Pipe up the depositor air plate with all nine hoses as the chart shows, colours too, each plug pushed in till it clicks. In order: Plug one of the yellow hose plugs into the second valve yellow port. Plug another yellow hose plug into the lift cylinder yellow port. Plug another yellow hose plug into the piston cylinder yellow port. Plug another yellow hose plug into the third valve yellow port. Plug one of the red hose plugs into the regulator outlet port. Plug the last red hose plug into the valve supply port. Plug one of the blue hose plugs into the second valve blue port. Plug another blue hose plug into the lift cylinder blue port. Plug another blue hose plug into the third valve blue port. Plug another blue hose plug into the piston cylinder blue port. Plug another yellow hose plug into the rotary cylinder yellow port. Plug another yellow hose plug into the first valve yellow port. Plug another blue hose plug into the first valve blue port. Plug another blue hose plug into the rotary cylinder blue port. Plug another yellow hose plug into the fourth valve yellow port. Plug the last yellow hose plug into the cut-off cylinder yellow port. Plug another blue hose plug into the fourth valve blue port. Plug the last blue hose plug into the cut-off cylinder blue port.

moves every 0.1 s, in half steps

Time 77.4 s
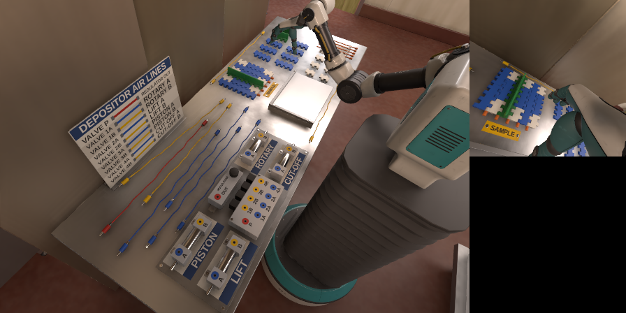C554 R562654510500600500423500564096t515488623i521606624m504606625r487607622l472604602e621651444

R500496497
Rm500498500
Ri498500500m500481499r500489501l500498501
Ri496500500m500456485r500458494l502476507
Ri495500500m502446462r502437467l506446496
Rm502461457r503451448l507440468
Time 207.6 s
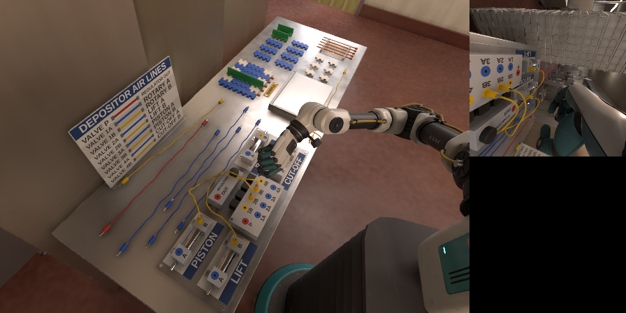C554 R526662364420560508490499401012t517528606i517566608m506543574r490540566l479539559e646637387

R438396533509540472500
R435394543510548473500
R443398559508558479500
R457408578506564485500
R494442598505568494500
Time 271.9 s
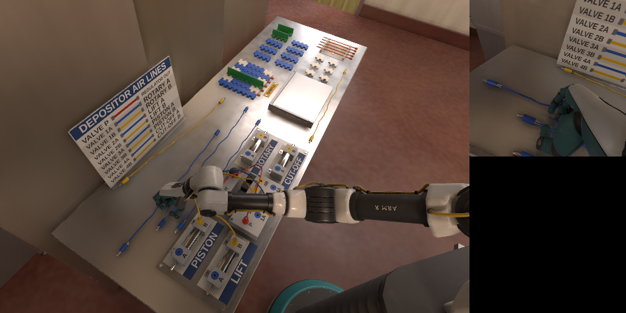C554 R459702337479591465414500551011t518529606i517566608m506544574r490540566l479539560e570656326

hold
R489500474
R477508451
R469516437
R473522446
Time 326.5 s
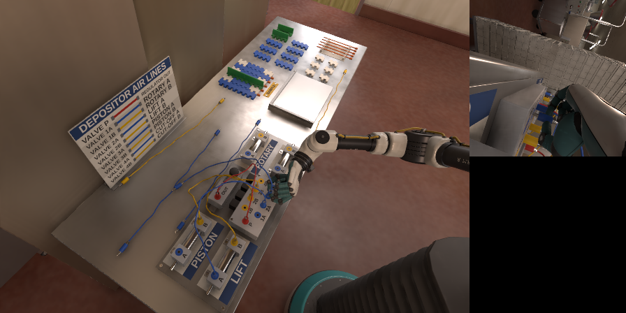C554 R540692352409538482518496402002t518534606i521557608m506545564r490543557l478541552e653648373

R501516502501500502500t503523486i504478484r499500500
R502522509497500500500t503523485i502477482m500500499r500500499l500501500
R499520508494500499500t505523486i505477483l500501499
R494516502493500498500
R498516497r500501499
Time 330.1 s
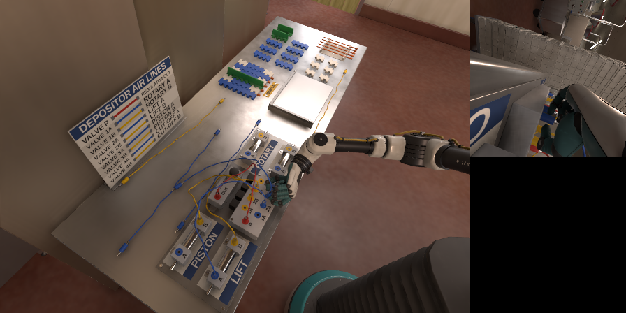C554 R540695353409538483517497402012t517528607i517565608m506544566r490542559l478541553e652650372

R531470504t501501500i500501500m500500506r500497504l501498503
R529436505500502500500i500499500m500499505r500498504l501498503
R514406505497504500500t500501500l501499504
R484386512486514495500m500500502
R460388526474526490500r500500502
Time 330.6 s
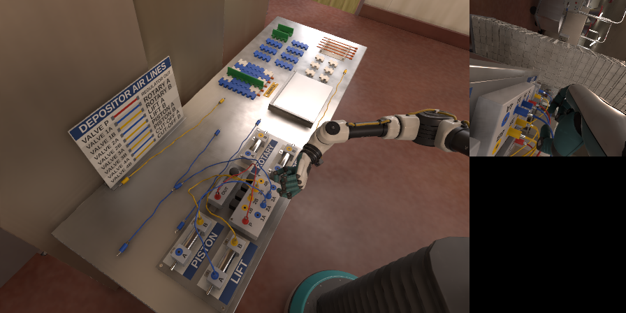C554 R544680355409539485513494401011t517528607i517566608m506543573r490540565l479539559e657634383

R437412556463536485500l500500501
R430442585456542483500r500501501
R438468606452548481500
R455482614451550480500
R474488617452552481500
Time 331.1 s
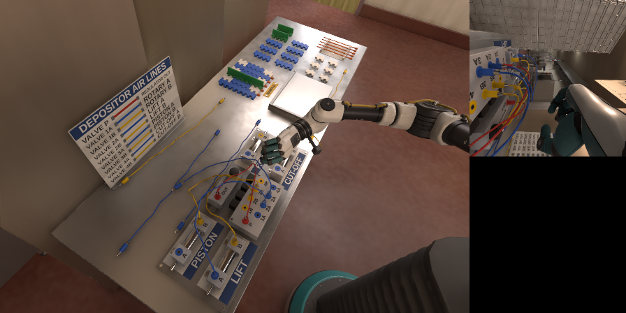C554 R530667376413550501477462410011t517528607i517566608m506544574r490540566l479539560e652630385

R484492619452552481500
R488492621452552481500
R489494625452550481500
R491494629455548482500
R500496627460544481500
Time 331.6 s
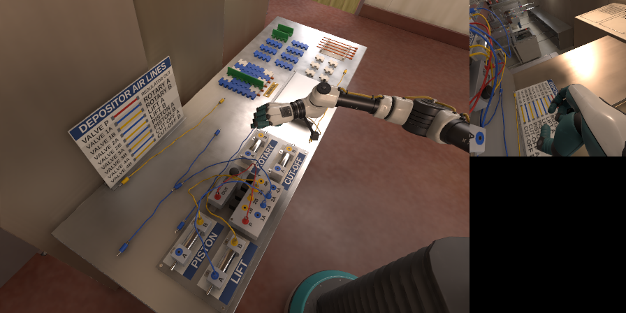C554 R527667406425565511440440448011t517528607i517566608m506544574r490540566l479539560e648629385

R527496600468536485500
R550496570476526488500
R547496534488516494500
R524494512
hold
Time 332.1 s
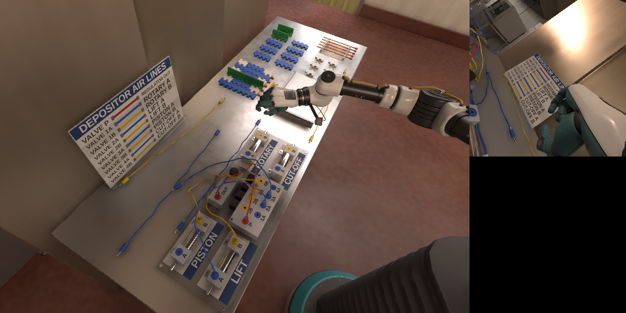C554 R535667421433573512427438472011t517528607i517566608m506544574r490540566l479539560e651622388

hold
hold
B503501503
B510503513
B521507526
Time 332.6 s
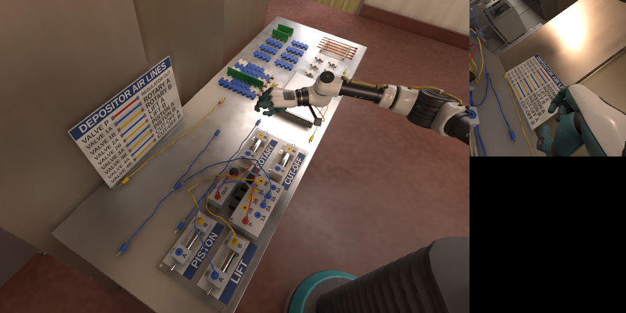C554 R533667421433573512427438471011t517528607i517566608m506544574r490540566l479539560e648622387

B532510540
B540513549
B544515554
B543515553
B539513548
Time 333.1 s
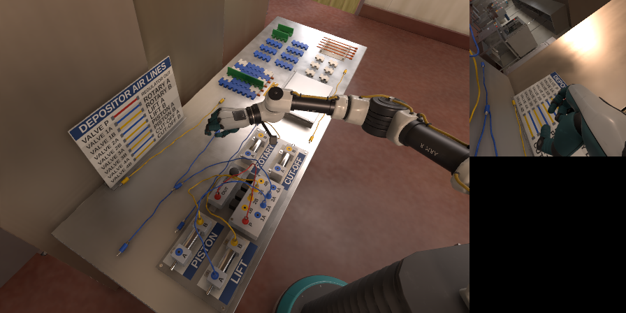C554 R487668388432573500433438459011t517528607i517566608m506544574r490540566l479539560e608622376

B531510539
B521507526
B510503512
hold
hold
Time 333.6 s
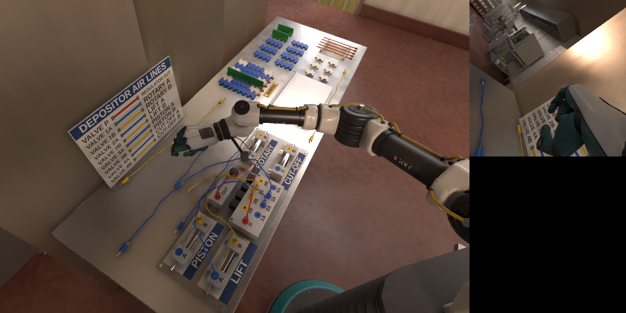C554 R468667370432573495437438454011t517528607i517566608m506544574r490540566l479539560e590622368

hold
hold
hold
hold
hold
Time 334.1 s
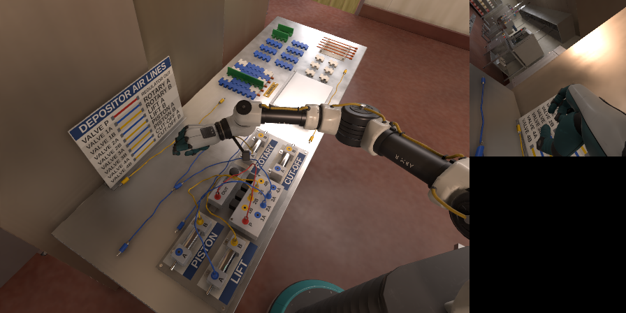C554 R469667370432573495437438454011t517528607i517566608m506544574r490540566l479539560e590622368

hold
R502518499485506485500
R499540498471512469500
R497550499462520457500
R496546500461524454500
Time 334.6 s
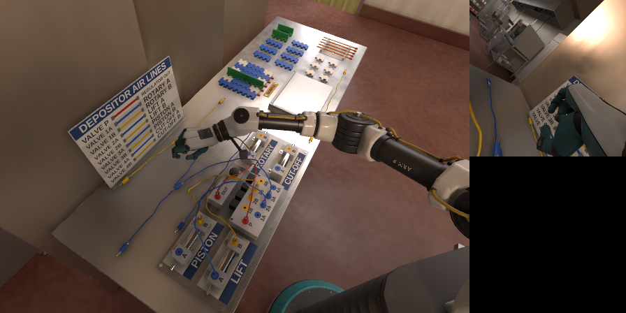C554 R469674370444582487425443467011t517528607i517566608m506544574r490540566l479539560e588628365

R496540500461532454500
R497540499463538453500
R498538501465546454500
R498536501467552458500
R500538500471558462500
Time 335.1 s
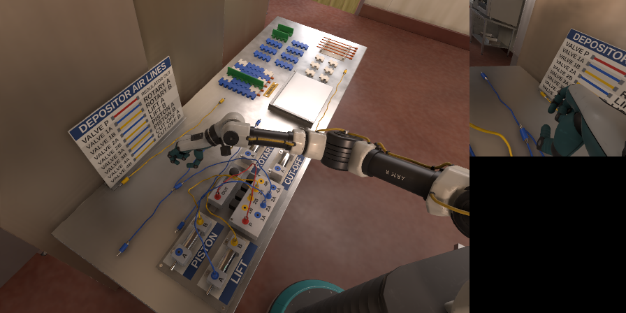C554 R469684371470592473405471508011t517528607i517566608m506544574r490540566l479539560e582638356

R502540499473562466500
R502544499477566471500
R501548497480568478500
R503556497486558487500
R505562496492542492500
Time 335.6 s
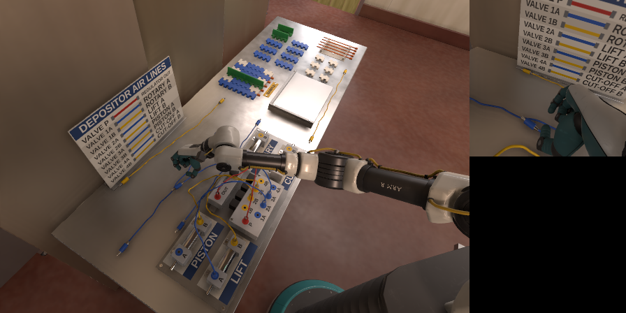C554 R469696370475591468418498558011t517528607i517566608m506544574r490540566l479539560e579647346

R504544498497522497500
hold
hold
hold
hold
hold
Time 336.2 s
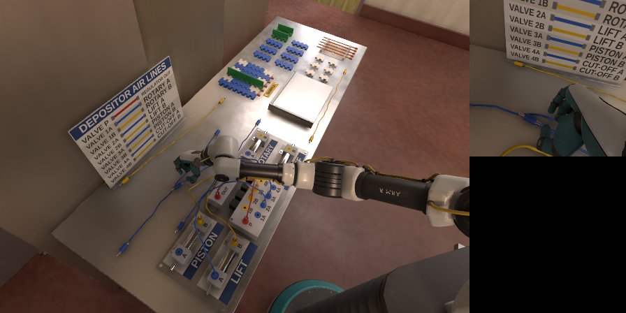C554 R469702370473591469424500565011t517528607i517566608m506544574r490540566l479539560e577650342

R499514483500510500500
R498532470499518498500
R498540470499516498500
R498530486
R493516494
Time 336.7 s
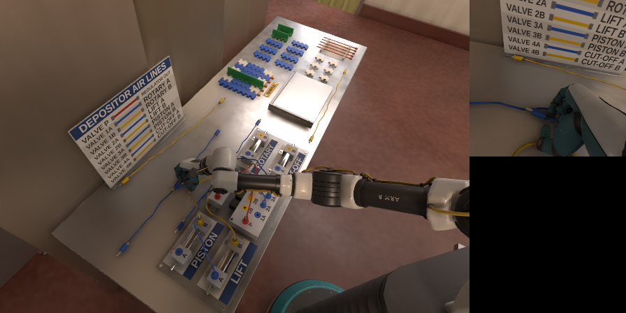C554 R468709367471591471430501572011t517528607i517566608m506544574r490540566l479539560e576653337

R489506494
R485498491
R485500489
R490502491
R497506493
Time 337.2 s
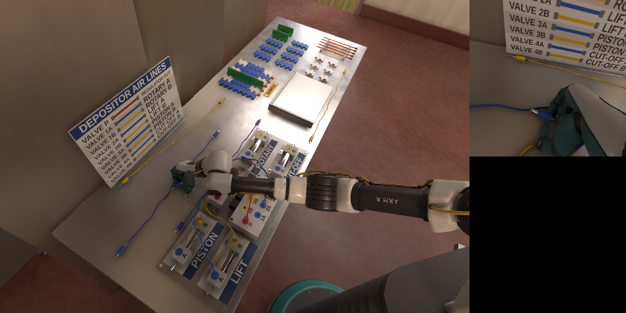C554 R464710365471591471430501572011t517528607i517565607m506544574r490540566l479539560e571652333

Rt501500500
hold
R503504497500502500500
hold
hold
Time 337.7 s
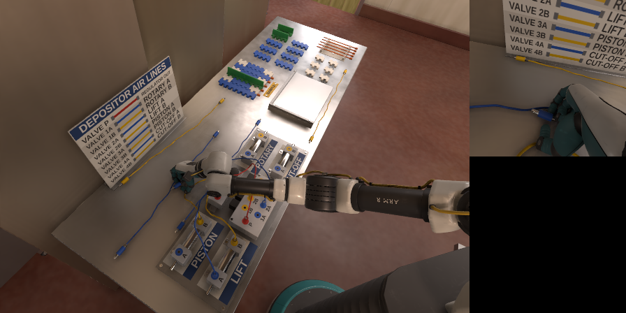C554 R464710365471591472431500572011t518528606i518565607m506544574r490540566l479539560e570652332

hold
Rt500505500i501496500
hold
Ri500496500
Ri500496500
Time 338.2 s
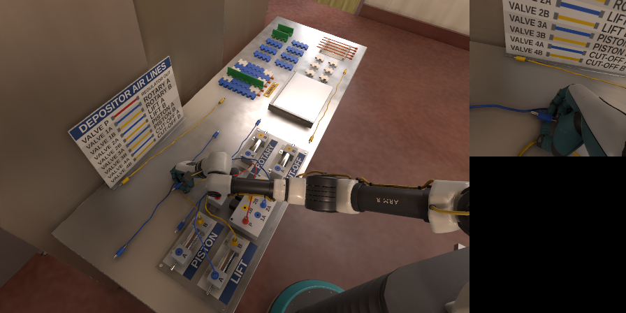C554 R464710365471591472431500572006t519532606i518562607m506544574r490540566l479539560e570652332

Rt499502500i500496501
Rt499498500i500496500
Rt499499500i500499500
Rt500503498i501497498m500500499r500500499l500500499
Rt500508497i501494497m500500497r500500497l501500497
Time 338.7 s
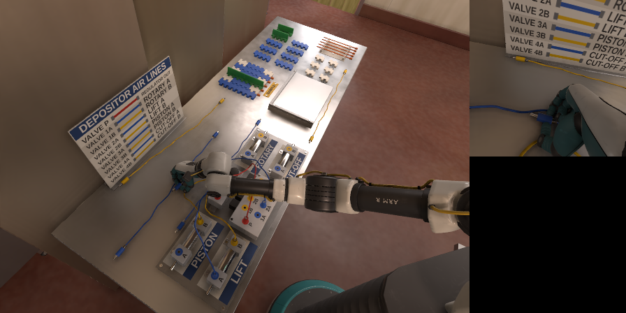C554 R464710365470591472431500572004t518532606i518559607m506544574r490541566l479539559e570652332

Rt500509496i501492496
R506498498t500508497m500500497r500500497l501501497
R506490498m500500497r500500497
R505472496502498499500t500508497m500500497r500500497l500500498
R503446497504496500500i502492497m500500497r500500497l500500498
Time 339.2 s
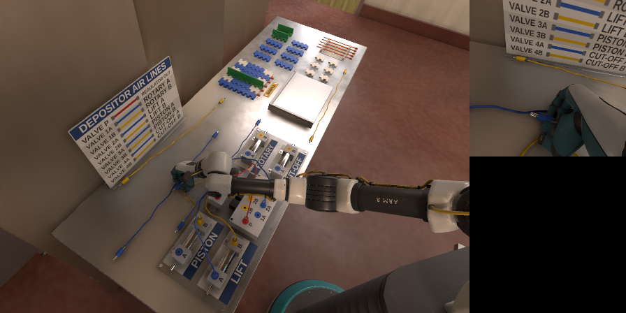C554 R465709365471592472431500572001t518534606i519558606m507544568r490540561l479540555e572652333

R502416490514490503500t501506498i501494499m500500497l500500498
R505392481529478503500t501505498i501495499m500500497r500501497l500501498
R506380467543466504500i500494497m500500497l500501498
R506382463552460504500t501507496m500501498
R505394455556456504500t500508496i501493496m500501498r500501498l500501499
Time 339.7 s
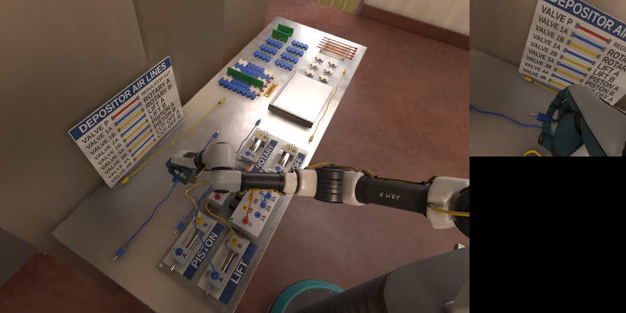C554 R465686361472596490419482556002t518534606i518558607m507544564r490541557l479541552e579652340

R507406449558456504500t501509496i502492496l500501499
R507420440558456504500r499501499
R510434431557456506500i502491496r499501499
R510448422557456506500
R512462417557456506500i500492496
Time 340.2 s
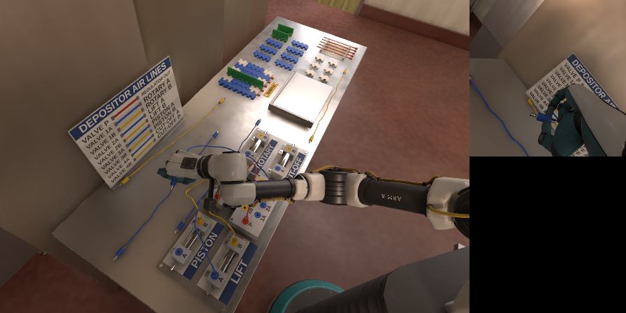C554 R466669348466591525408463510002t518534606i520557608m507545563r490542556l478542551e582656339

R511472413556456504500t500510495i500491495r500501500
R513482412556456504500t501509496i501492496
R512486410556456504500t500508496i501493497
R515492407557456506500t500505498i501496498
R516498404559456505500t500506497i501495497
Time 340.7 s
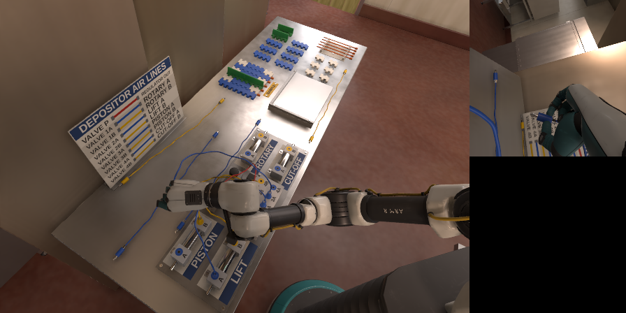C554 R468664329449572548415466461002t518534606i518558608m507545563r490543556l478542551e586665326

R516506400559456505500i501494497
R514524405556458504500t501508496i501493496
R513550412556458504500t501509496i502492496
R511576434549462503500t501510495i502491495
R508588462538470503500
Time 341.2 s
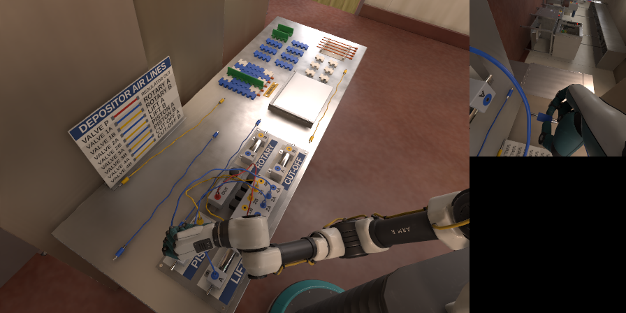C554 R470671308429545554435490424002t518535606i519558608m507545563r490543556l478542551e594674308

R505584487525480502500
R504568498t501506497i501494497
R504542498t500504498i500496498
R503520497
Rm500500501
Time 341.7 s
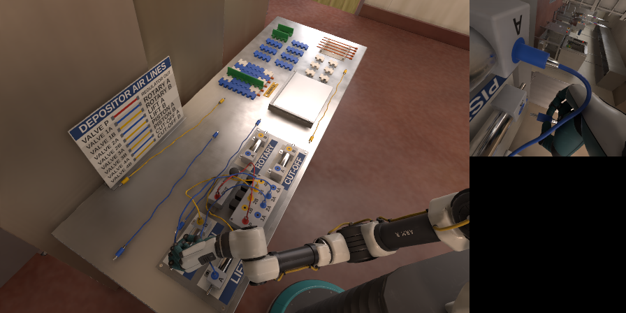C554 R471685306424539553442499418002t518534606i519558608m507545563r490543556l478542551e598675307

hold
hold
hold
hold
R500494500
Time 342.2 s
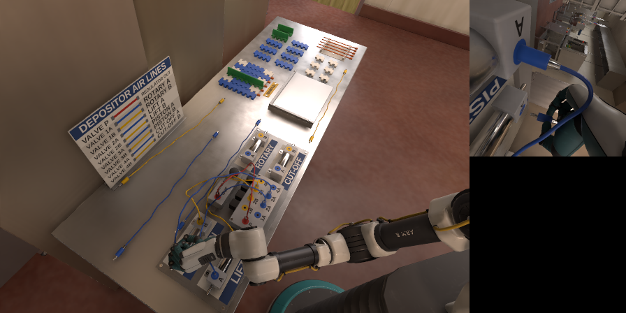C554 R471686306424539553442498418002t517534606i518558608m507545564r490543556l478542551e598675307

hold
hold
hold
hold
hold
R501502497493500505500
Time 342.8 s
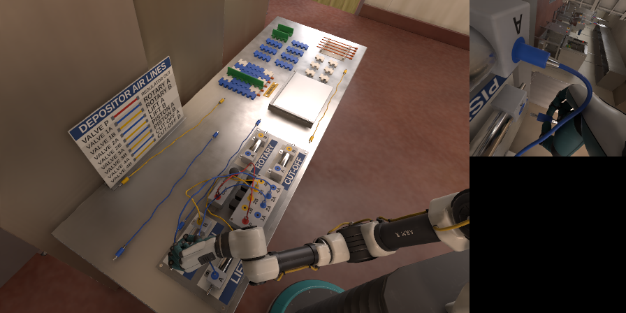C554 R471685306424539553442498418002t517534606i518558608m507545564r490543556l478542551e598675307

R502510499486500508500
R502516499486500508500
R502516499493500503500
R501512497
R503512497
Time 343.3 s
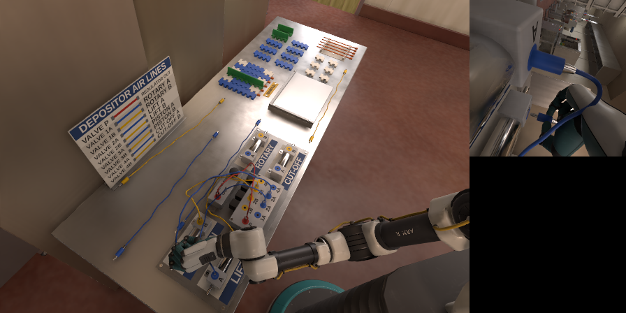C554 R470689306423540550443490419002t517534606i518558608m507545564r490543556l478542551e599675308

R501508497
R502508499
R502502499
hold
hold
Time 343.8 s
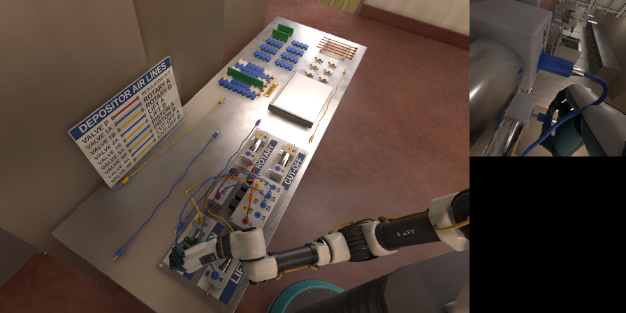C554 R471691306423540550443490419002t517534606i518558608m507545564r490543556l478542551e599675308

hold
hold
hold
hold
R502506499t501506498i501494498r500499501l500500501
R503514501499500503500t502510496i502491496m500500501
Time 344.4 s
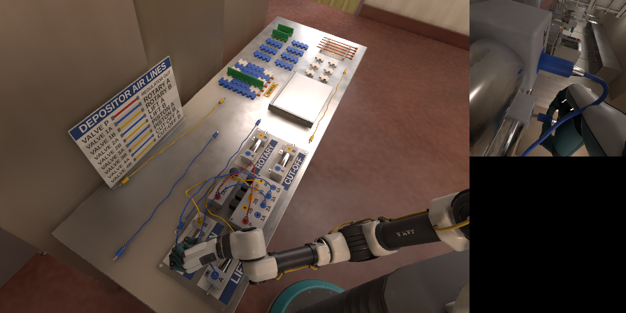C554 R471691306423540550443490419002t517534606i518558608m507545564r490543556l478542551e599675308

R506522504495500504500t502513493i503488493
R508528509493500505500t503515491i503485491m500500499r500501500
R504526509493500503500t503517490i500483489r500501499l501500499
R501524506t505518489i499480486
R499518498498500501500t507520488i503478484
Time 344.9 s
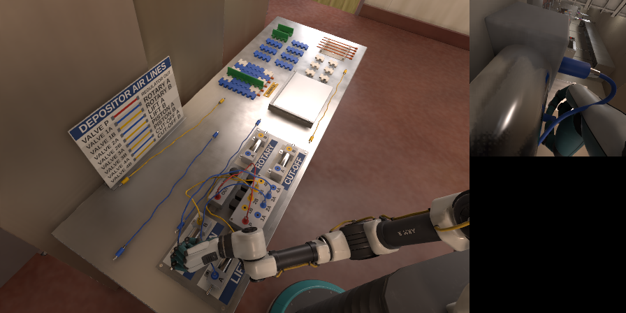C554 R471694307421539547443484419000t514537605i519559608m507545563r490543556l478542551e600675309

R502518495t508522487i505477483
R507518495
R510518498
R510518504t508522486i505477484
R508518508
